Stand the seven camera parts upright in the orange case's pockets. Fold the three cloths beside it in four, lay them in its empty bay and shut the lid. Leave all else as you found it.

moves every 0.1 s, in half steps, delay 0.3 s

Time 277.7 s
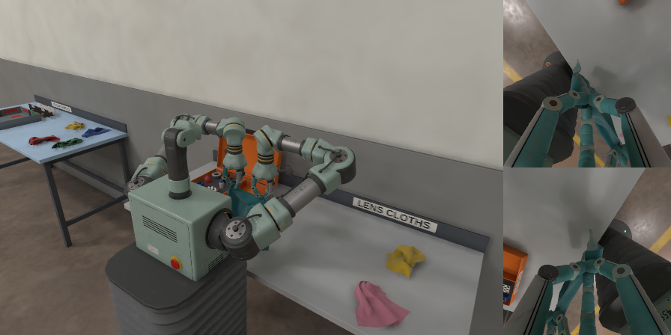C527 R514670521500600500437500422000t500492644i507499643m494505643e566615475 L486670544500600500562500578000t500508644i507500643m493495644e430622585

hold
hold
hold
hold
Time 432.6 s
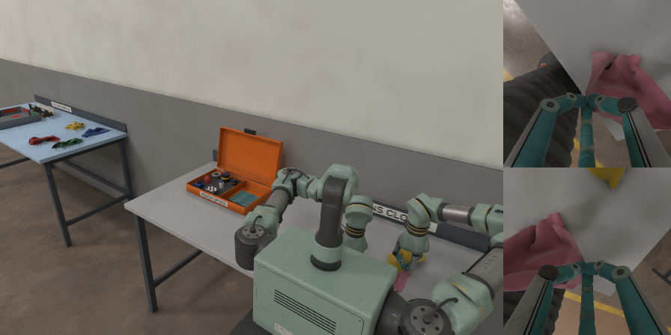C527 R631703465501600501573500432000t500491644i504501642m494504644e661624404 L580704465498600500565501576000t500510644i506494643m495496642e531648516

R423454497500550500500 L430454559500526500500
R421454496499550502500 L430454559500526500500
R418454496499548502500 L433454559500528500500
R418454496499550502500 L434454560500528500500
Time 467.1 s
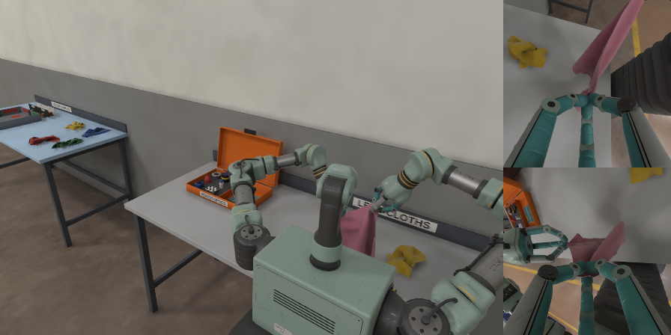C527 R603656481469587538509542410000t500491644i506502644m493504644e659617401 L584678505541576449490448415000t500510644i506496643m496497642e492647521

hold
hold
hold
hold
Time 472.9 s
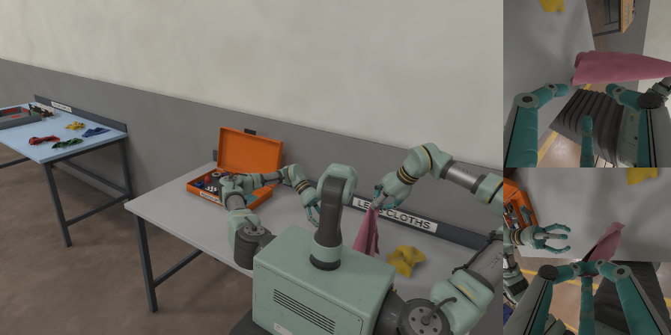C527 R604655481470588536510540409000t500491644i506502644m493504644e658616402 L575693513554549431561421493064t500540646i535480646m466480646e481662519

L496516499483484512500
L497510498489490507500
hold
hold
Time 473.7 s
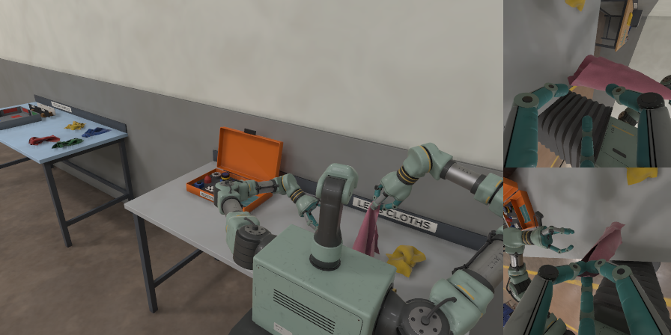C527 R604655481470588536510540409000t500491644i506502644m493504644e658616402 L574699514560543432570430518064t500540646i535480646m466480646e478666518

hold
hold
hold
hold
hold
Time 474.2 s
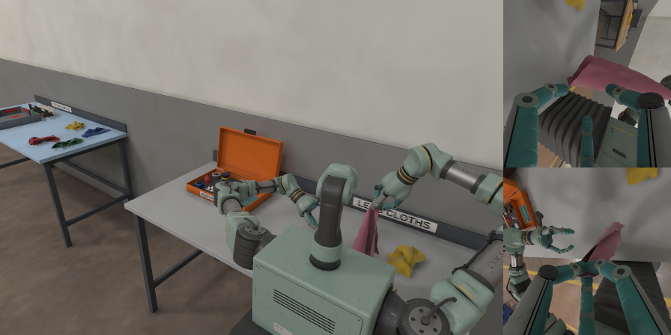C527 R604655481470588536510540409000t500491644i506502644m493504644e658616402 L574699514560542432570430518064t500540646i535480646m466480646e478666518

hold
hold
hold
hold
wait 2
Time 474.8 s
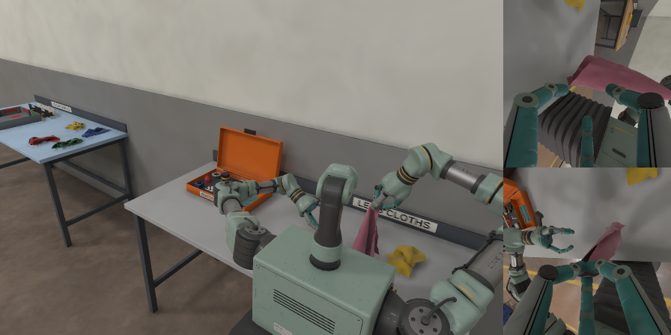C527 R604655481470588536510540409000t500491644i506502644m493504644e658616402 L574699514560542432569430518064t500540646i535480646m466480646e478666518

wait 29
R500496497500504500500
R500496497499508502500 L498498496500498500500
R501496498498514503500
R501498498495520503500 L498498493500496500500
R500496500495528503500e490486503 L497498490500496500500
R502496501492536504500 L496498489500494500500
R502496501491542505500 L494498488500494500500
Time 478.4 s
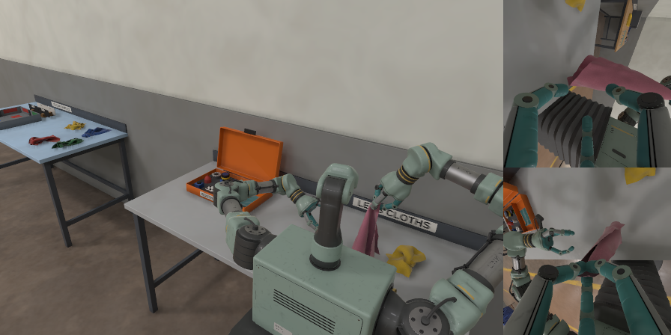C527 R604655482471588537506540408000t500491644i506502644m493504644e658616402 L574699513561542433569430519064t500540646i535480646m466480646e477666518

R502496504491544505500 L494498488501492498500
R502496504491544505500 L494498485501490498500
R502496504491544505500 L492500484503488500500
R503496502489546507500 L492500481503488500500
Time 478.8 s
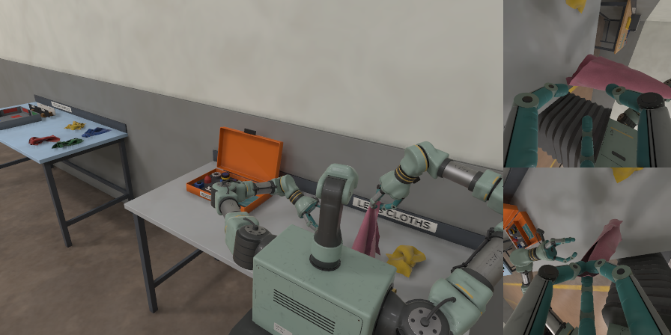C527 R604655482476590538487535407000t500491644i506501644m493504644e657613402 L573699512563542435569430521064t500540646i535480646m466480646e475666517

R503496502489546507500 L491500480503486500500
R503496502488546506500 L491500480501486498500
R502496504489546504500 L489500478501484498500
R502496504489546504500m516491490 L489502478501484498500
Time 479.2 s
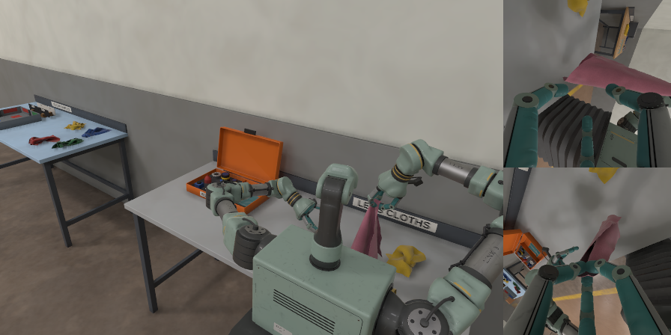C527 R605655484483591537461529412000t500491644i506501644m493504644e654610403 L572699510567543440567430525064t500540646i535480646m466480646e469666515

R502496504491546505500 L489502476503484500500
R502496504489546507500 L489500476503484500500
R503496502489546507500i484494490 L489500476503484500500
R503496502489544507500 L489500476501484498500
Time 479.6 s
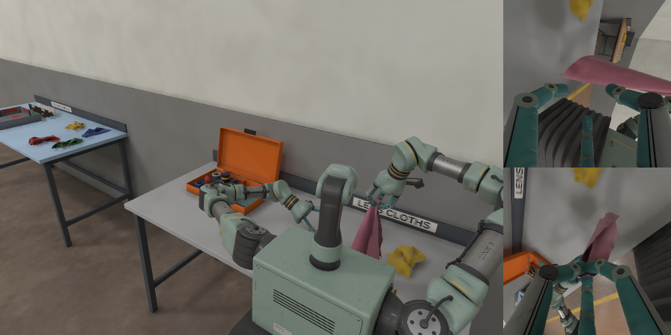C527 R605654485490593535440522423000t500491644i507501644m493504644e650607405 L571700507572543446564429530064t500540646i535480646m466480646e463666513

R502496504491544505500 L487500477501484498500
R502496504489544504500 L489500476501484498500
R502496504489546504500 L490500477502482497500
R502496504489546504500 L490502477504482498500
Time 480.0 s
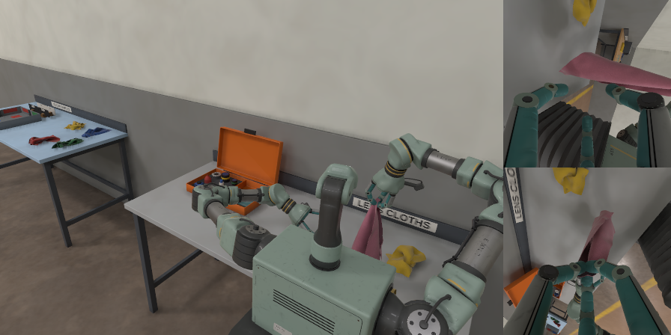C527 R606654486494595532423516439000t500491644i506501644m493504644e647605408 L569701504577543453561429534064t500540646i535480646m466480646e457665510

R502496504489546507500 L487502477503482500500
R503496502489546507500 L489502476503484500500
R505498504489546507500 L489500476501484498500
R505496504491546505500 L490500477501484498500
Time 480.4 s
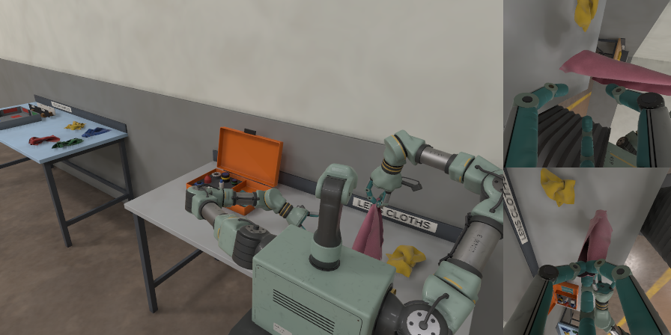C527 R606654487499596527410511459000t500491644i506501644m493504644e643603411 L567701502581543461557427539064t500540646i535480646m466480646e452665507

R503496505491546505500 L490500477501486498500
R502496504491544505500 L491500480501486498500
R502496504489544507500 L492500481501488498500
R502496504489546507500m516491489 L494498482501488498500
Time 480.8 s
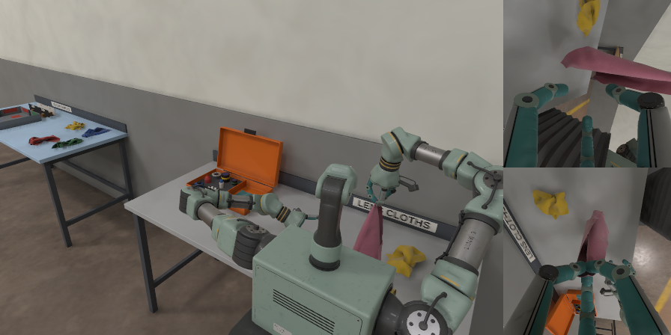C527 R607654488502598521402506482000t500491644i506501644m493504644e640602413 L566702499585543468553427543064t500540646i535480646m466480646e448663505

R502496504488546506500 L494498482503490500500
R505496504489544504500 L494498485503492500500
R505496504489542504500 L496498486501492498500
R503496502492538504500 L497498488
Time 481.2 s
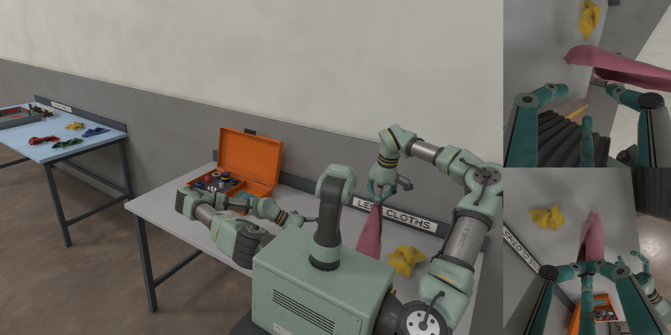C527 R607654489503599515400502506000t500491644i506501644m493504644e636601416 L565702496587542474550426546064t500540646i535480646m466480646e445663503

R503498502493534505500 L497498490500494500500
R503498500495526503500
R503498500496518502500 L499498492
hold
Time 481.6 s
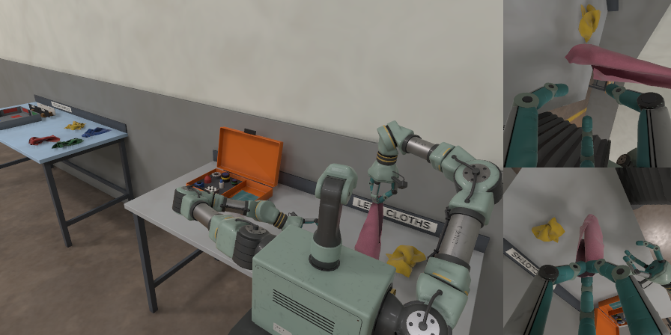C527 R608654490503600509404500527000t500492644i506501644m493504644e633601419 L564702495588542478547426547064t500540646i535480646m466480646e444662502

hold
R498498496500502500500
hold
hold
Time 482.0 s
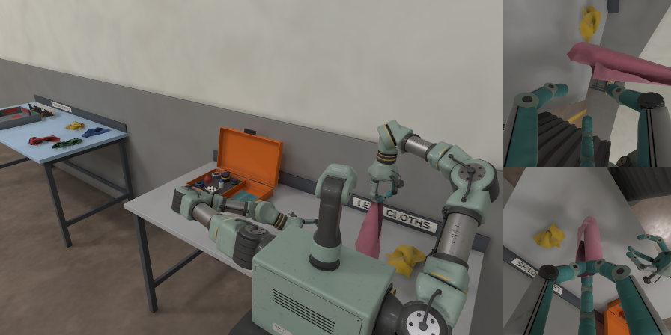C527 R608654490503600507406500535000t500492644i506501644m493504644e632601420 L564703495588542479547426548064t500540646i535480646m466480646e444662502

R501498496
hold
hold
hold
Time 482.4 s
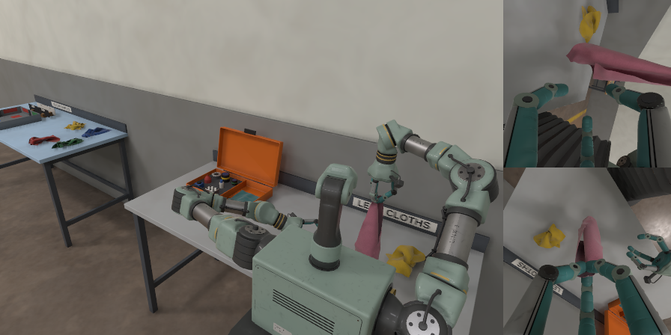C527 R608654490503600507406500535000t500492644i506501644m493504644e632601420 L564703495588542479547426548064t500540646i535480646m466480646e444662502

hold
hold
hold
hold
hold
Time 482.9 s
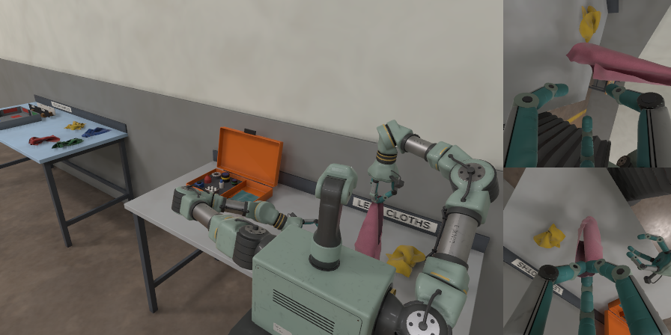C527 R608654490503600507406500535000t500492644i506501644m493504644e632601420 L564703495588542479547426548064t500540646i535480646m466480646e444662502

hold
hold
hold
hold
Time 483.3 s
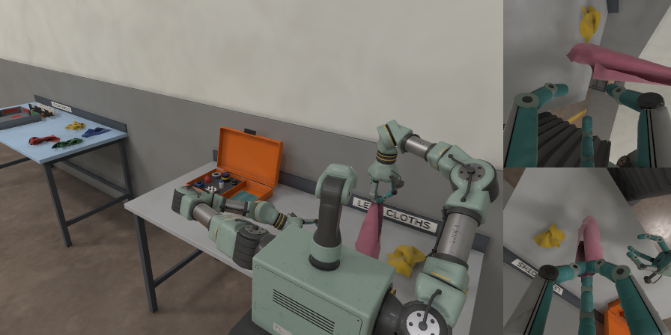C527 R608654490503600507406500535000t500492644i506501644m493504644e632601420 L564703495588542479547426548064t500540646i535480646m466480646e444662502

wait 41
R500496497500498500500 L504498498t500495500i496502500m504502500
R500496497500496500500 L508498496501500498500
R501498496500492500500 L515500497
R501498496500488500500 L521502496502502497500t500496500i497502500m504502500
R501498496500482500500 L525502497504504498500i497502500
R501498496500476500500 L528502497504504498500t500492498i490506497m510506497
R501498496500472497500 L528502497504504498500t500498500i498501500m502501500
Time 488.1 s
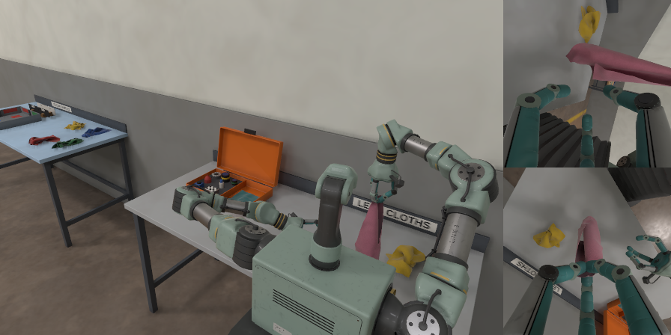C527 R608654490503600506405500533000t500492644i506501644m493504644e632601420 L565703495588542479547425548055t500535646i531482646m469482646e445662503

R500498497500468497500 L528504497502504497500t500501501i501500501m499499501e529502521
R498498496500466497500 L528504497502504497500e528504520
R498496496500464497500 L528504497502504497500
R501496496500464497500 L527502496502504497500t500501500
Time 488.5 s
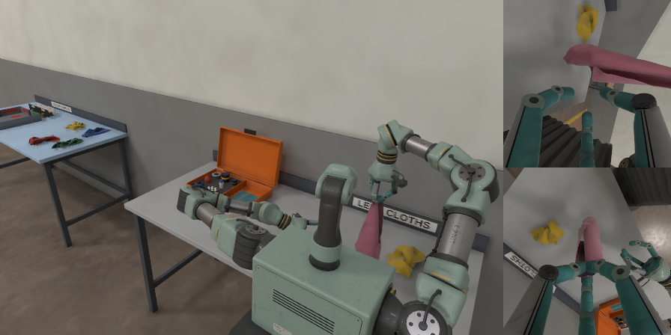C527 R608654490502600506402501520000t500492644i506501644m493504644e632601420 L569704495588541477547424545043t500530646i525485645m475486645e449663505

R501498496500464497500 L527502496
R501498496500464497500 L528502497502502497500
R501498496500466497500 L528504497502502497500
R500498497498468499500 L529504495505504497500
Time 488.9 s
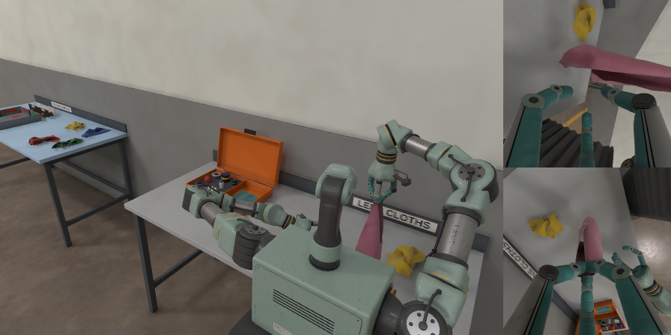C527 R608654490502600507400502501000t500492644i506501644m493504644e632601420 L573705495588540476547423543049t500533647i528484647m472483647e453664508

R500498497498470499500 L528504494
R498498496500474500500 L528502497504504498500
R499498494501478498500 L527502496502504497500
R501496496501484498500 L522502497
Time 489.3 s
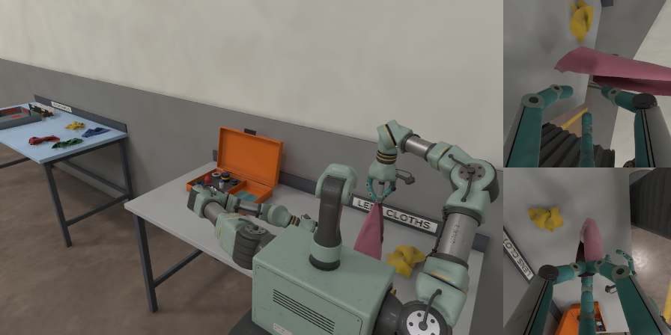C527 R608654490503600506402504483000t500492644i506501644m493504644e632601420 L578705495589539475546421541050t500533647i528484647m472483647e458666510

R501496496 L517500495502502497500
R501496496500494500500 L511498496
hold
hold
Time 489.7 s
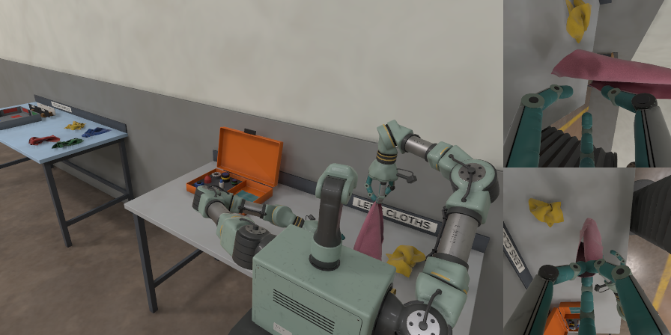C527 R608654490502600507404504472000t500492644i506501644m493504644e632601420 L581706495589538474546420539050t500533647i528484647m472483647e461667512

hold
hold
hold
hold
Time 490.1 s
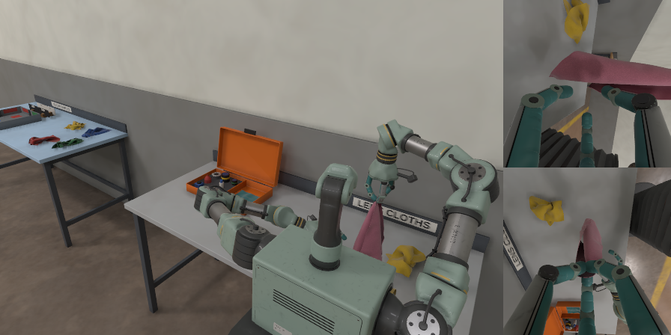C527 R608654490502600507405504470000t500492644i506501644m493504644e632601420 L582706495589537474545420539050t500533647i528484647m472483647e462667512

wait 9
L507494488500502500500
L515490478500504500500
L526484464500510500500
L535482456500512500500
L539488457
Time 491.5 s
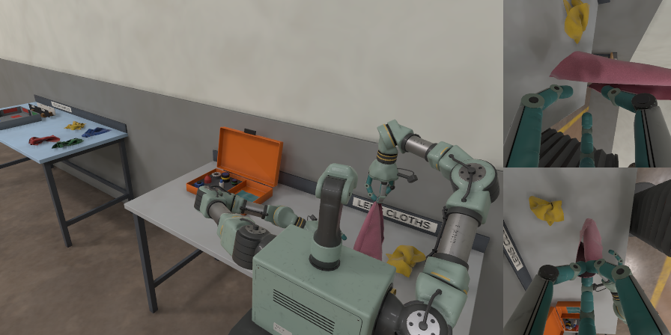C527 R608654490502600507405504470000t500492644i506501644m493504644e632601420 L583706495589537473545420538050t500533647i528484647m472483647e462667512

L541494461500508500500
L539502470
L538506474
L539510477
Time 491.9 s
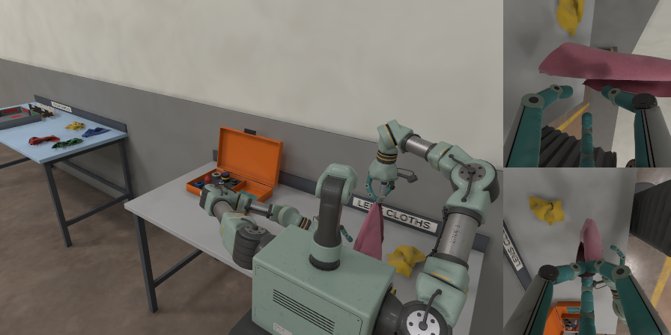C527 R608654490502600507405504470000t500492644i506501644m493504644e632601420 L588705489587537469547420536050t500533647i528484647m472483647e469666515

L537512479
L535512482
L531510484
hold
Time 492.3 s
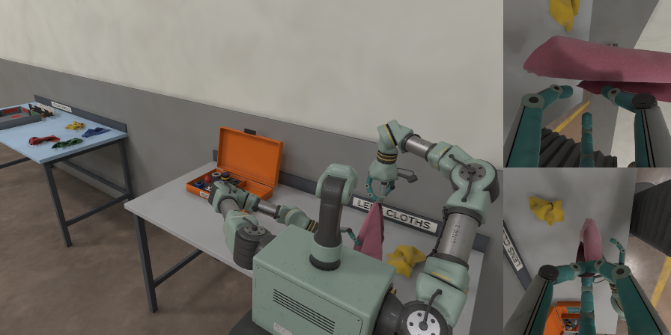C527 R608654490502600507405504470000t500492644i506501644m493504644e632601420 L594706486587537467548420535050t500533647i528484647m472483647e477665518

L512502492
hold
hold
L501498493
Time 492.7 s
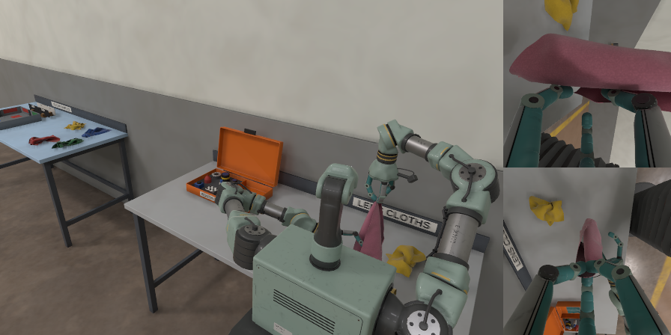C527 R608654490502600507405504470000t500492644i506501644m493504644e632601420 L598708484587537467548420535050t500533647i528484647m472483647e481668518

hold
hold
hold
hold
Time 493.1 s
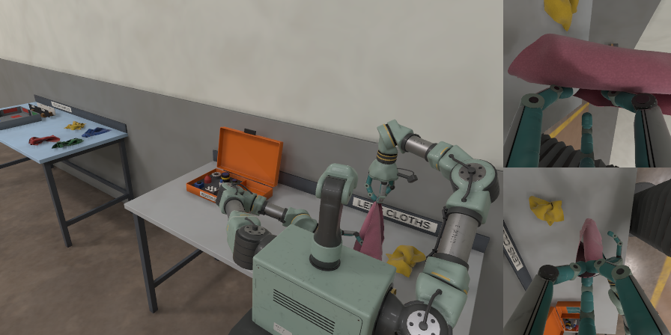C527 R608654490502600507405504470000t500492644i506501644m493504644e632601420 L598708484587537467548420535050t500533647i528484647m472483647e481668518

hold
L501498493
L499498492
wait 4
Lt500497499i497501499m503502499
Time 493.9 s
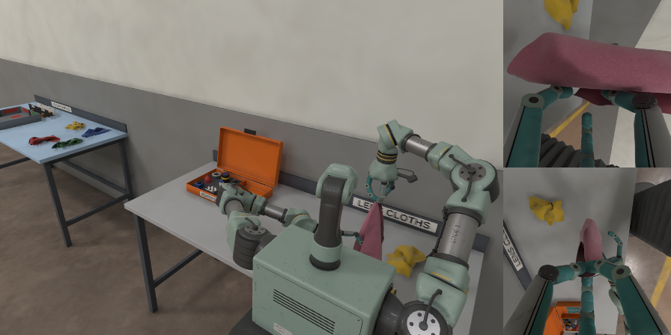C527 R608654490502600507405504470000t500492644i506501644m493504644e632601420 L598708484587537467548420535050t500533647i528484647m472483647e481668518

L502498494t500493498i492505497m509505497
Lt500497499i497502499m503502499
Lt500494499i492505498m508505498
L501496496t500502501i502499501m498499501
Lt500496499i495502499m505503499
L502496497t500501501i502498502m497498502
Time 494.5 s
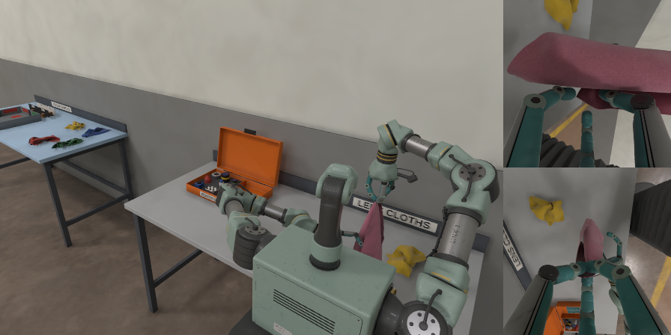C527 R608654490502600507405504470000t500492644i506501644m493504644e632601420 L598708484587537467548420535039t500528645i524487645m477487645e481669518

Lt500497499i496502499m504502499
Lt500493498i491505497m509505497
L501498493t500501501i502499501m498499501
hold
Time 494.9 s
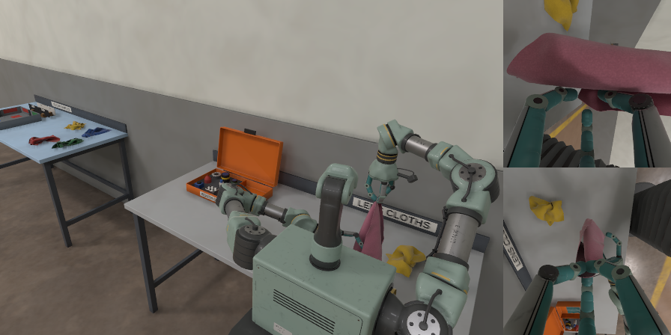C527 R608654490502600507405504470000t500492644i506501644m493504644e632601420 L598708484587537467548420535035t500527646i522487645m479488646e481668518

Lt500502502i505498503m495497503
Lt500498500i497502500m503502500
L501498496t500498500i499501500m500501500
Lt500496499i495503498m505503498
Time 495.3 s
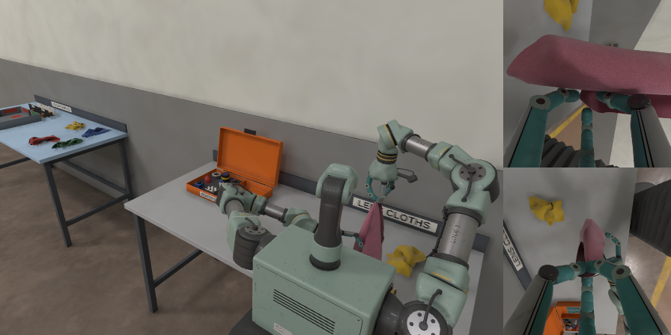C527 R608654490502600507405504470000t500492644i506501644m493504644e632601420 L598708484587537467548420535032t500526646i520488646m480488646e481668518

L502498497t500498500i499500500m501500500
Lt500496499i495503498m506503498
Lt500491497i489507495m512507495
Lt500499500i499501500m501501500
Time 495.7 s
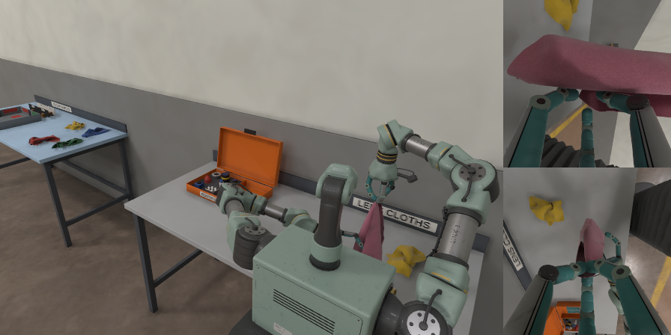C527 R608654490502600507405504470000t500492644i506501644m493504644e632601420 L598708484587537467548420535028t500523646i519489646m481489646e481668518

Lt500502501i504498502m495498502
Lt500504502i505497503m495497503
L501496496t500497499i497502499m504502499
Lt500499500i499500500m501501500
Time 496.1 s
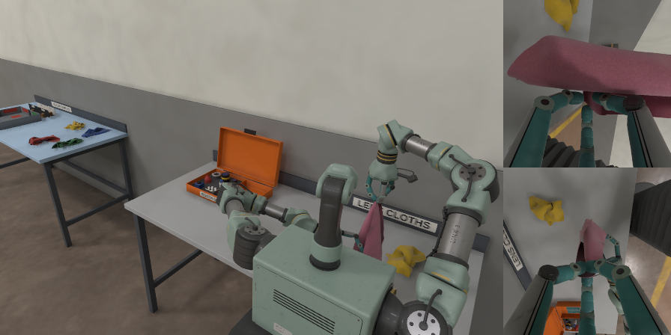C527 R608654490502600507405504470000t500492644i506501644m493504644e632601420 L598708485587537467548420535016t500518645i513493644m488493644e481668518

Lt500493497i492504496m508505496
Lt500500501i500500501m501500500
Lt500495498i494503497m506503497
Lt500503501i503498502m497498502
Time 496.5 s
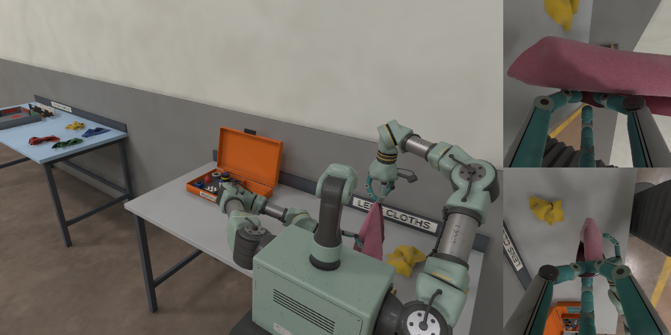C527 R608654490502600507405504470000t500492644i506501644m493504644e632601420 L598708485587537467548420535018t500518645i515492645m486492645e481667519

Lt500497499i496502499m504502499
L501498496t500502501i503499502m497498502
Lt500495498i494503497m506503497
Lt500501502i503498503m496498503
Lt500499500i498501499m502501499
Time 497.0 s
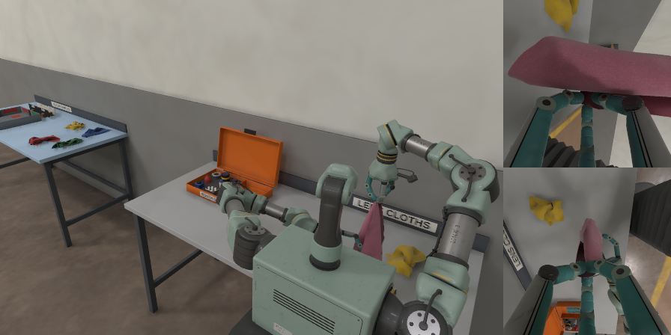C527 R608654490502600507405504470000t500492644i506501644m493504644e632601420 L599708485587537467548420535011t500515645i511493644m490494644e481667519

Lt500495498i492505496m508505496
Lt500501501i503499501m497498501
Lt500500502i502499503m497498503
Lt500502501i501499501m499499501
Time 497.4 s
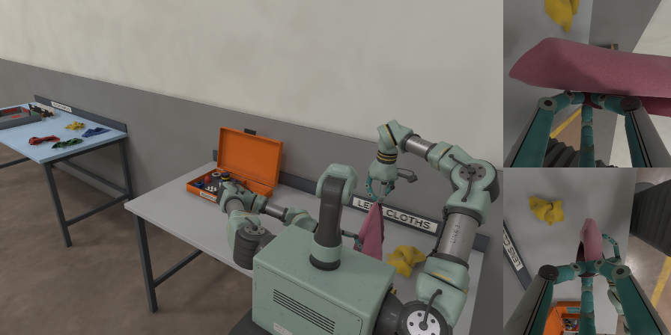C527 R608654490502600507405504470000t500492644i506501644m493504644e632601420 L599708485587537467548420535007t500514645i509494644m491495644e481667519

L502496494t500493496i490505495m509505495
Lt500486493i482510489m518510489
Lt500501501i501499501m499499501
Lt500499500i496501499m503502499
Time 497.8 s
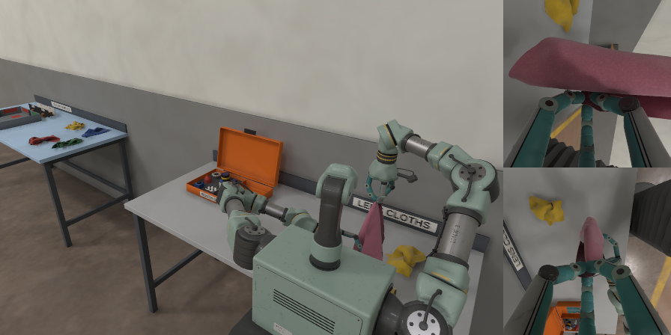C527 R608654490502600507405504470000t500492644i506501644m493504644e632601420 L599708485587537467548420535009t500514646i511494645m490494645e481667519

Lt500493497i490504494m510506494
L501498496t500488494i485507490m515509490
Li485507490
hold
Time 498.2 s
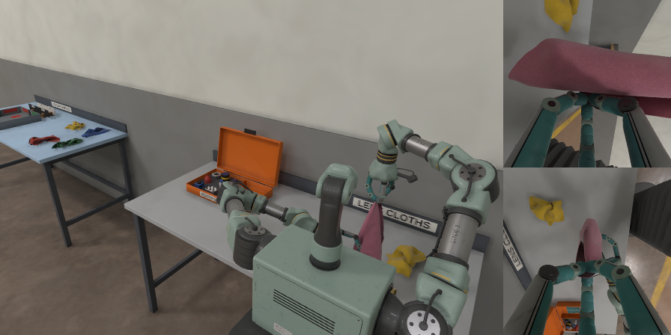C527 R608654490502600507405504470000t500492644i506501644m493504644e632601420 L599708485587537467548420535001t500510644i507497644m493496644e481667519

Rt500511494 L501498496
hold
hold
hold
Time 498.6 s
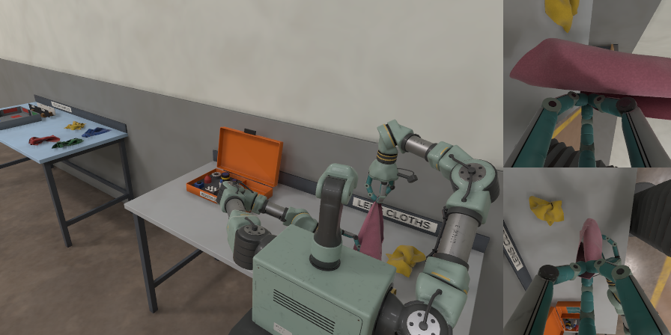C527 R608654490502600507405504470000t500492644i506501644m493504644e632601420 L599708486587537467548420535000t500509644i507498643m494496643e482666519

Ri484494490
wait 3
R500498497 L502496494502500501500
R502500497500502500500 L499494494503500502500
R506500499 L498492496505502504500e502496501
R510500500502504501500 L494490498506504505500e500496500
